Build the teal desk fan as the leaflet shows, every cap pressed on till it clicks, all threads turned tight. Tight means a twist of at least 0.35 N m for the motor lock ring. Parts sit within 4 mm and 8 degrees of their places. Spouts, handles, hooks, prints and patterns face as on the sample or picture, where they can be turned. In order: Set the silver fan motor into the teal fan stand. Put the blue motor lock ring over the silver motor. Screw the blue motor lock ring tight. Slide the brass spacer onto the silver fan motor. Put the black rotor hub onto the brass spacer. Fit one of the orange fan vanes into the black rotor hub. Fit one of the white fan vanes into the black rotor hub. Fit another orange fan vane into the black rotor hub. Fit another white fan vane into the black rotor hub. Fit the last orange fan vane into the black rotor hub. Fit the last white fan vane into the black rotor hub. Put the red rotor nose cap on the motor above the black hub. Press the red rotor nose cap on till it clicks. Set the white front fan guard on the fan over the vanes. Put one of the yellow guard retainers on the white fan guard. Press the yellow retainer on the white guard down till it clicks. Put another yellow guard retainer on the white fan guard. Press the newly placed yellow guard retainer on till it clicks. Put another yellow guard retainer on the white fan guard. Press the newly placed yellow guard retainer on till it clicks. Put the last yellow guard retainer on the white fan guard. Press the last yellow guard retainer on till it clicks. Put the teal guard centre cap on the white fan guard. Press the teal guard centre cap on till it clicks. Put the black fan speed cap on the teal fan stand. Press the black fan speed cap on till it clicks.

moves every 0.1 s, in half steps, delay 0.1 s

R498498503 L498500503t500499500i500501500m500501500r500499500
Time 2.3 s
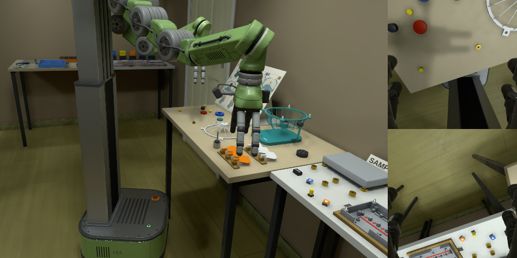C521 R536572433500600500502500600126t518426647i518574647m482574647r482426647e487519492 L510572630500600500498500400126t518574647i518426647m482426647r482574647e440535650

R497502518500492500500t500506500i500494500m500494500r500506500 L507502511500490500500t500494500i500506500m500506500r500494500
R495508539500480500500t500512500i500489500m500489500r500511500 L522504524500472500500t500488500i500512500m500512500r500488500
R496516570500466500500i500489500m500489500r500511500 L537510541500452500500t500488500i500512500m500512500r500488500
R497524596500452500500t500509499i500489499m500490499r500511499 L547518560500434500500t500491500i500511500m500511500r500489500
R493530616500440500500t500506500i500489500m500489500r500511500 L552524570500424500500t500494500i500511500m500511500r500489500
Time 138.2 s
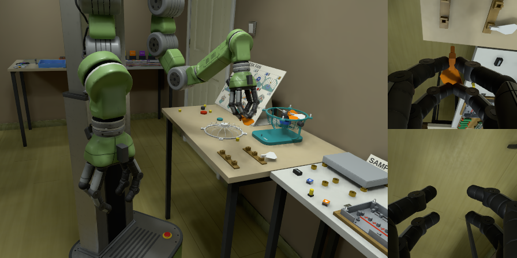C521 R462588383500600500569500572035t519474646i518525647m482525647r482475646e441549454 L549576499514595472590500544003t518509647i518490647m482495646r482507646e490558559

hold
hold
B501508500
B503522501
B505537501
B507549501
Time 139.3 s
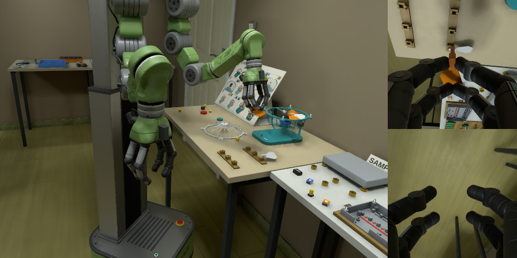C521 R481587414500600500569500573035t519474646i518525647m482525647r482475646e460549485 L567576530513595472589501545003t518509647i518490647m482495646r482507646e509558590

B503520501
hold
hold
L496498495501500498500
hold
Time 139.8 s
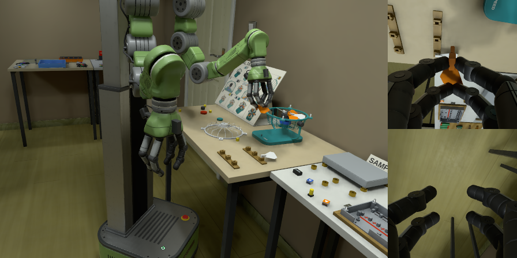C521 R484588419500600500569500573035t519474646i518525647m482525647r482475646e463549489 L571576535514595472589500545003t518509647i518490647m482495646r482507646e512558594

hold
L503500510
hold
hold
hold
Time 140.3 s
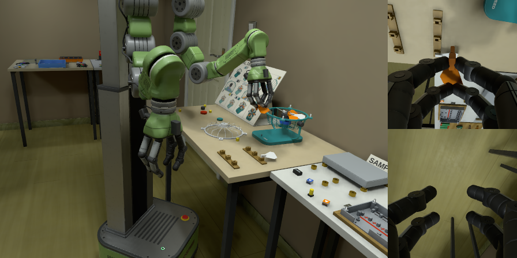C521 R484587419500600500569500573035t519474646i518525647m482525647r482475646e463549489 L571576536514595472589500545003t518509647i518490647m482495646r482507646e512558594

L509500512500520500500
L522500527500540500500
L535502543500560500500
L542504550500574500500
L545504553498580499500
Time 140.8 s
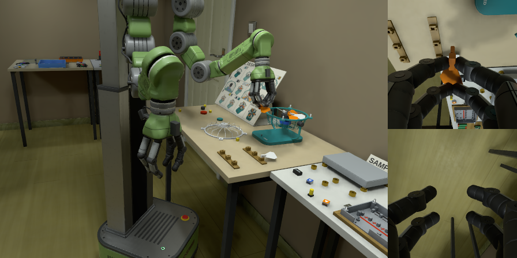C521 R484588419501600500569499573035t519474646i518525647m482525647r482475646e463549489 L576577541504595470599500515003t518509647i518490647m482495646r482507646e517554596

L545502553498582499500
L544502551501582498500
L544504551501582498500
L544504551498582499500
L544506551498582499500
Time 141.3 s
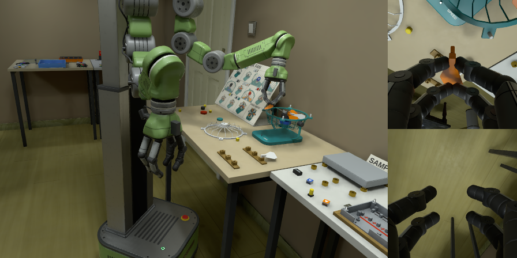C521 R484588419501600500569500573035t519474646i518525647m482525647r482475646e463549489 L587578554483595474583500445003t518509647i518490647m482495646r482507646e531539597

L542506550501582498500
L542506550501582498500
L540506549500582500500
Re501502498 L539508551500582500500e550438491
L538510549500582497500e543458490
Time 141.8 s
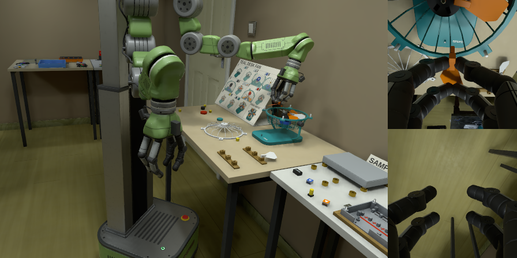C521 R484588419500600500569500573035t519474646i518525647m482525647r482475646e463549489 L598579567469595492525500403003t518509647i518490647m482495646r482507646e545522595

L536512548500578497500e536478490
L525516540501564498500e526496492
L516514528501548498500e515502494
L506510515500528500500
hold
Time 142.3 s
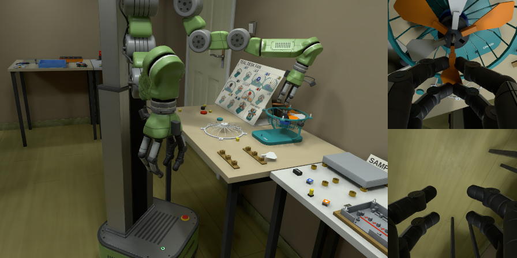C521 R484588419501600500569500573035t519474646i518525647m482525647r482475646e463550489 L606583577470595510469500405003t518509647i518490647m482495646r482507646e551519593

hold
hold
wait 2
L496498502
hold
hold
